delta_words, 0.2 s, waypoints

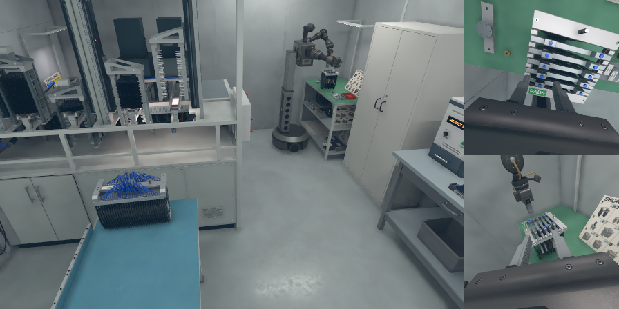R 1340 871 3736, 21 30 93, 98 0 -21, 42. L 1344 956 4024, 0 100 0, 11 0 -99, 45. Base. Camera 1252, 0 51 86, 100 1 0

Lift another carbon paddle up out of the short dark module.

R right 0 L down 13 B500500500
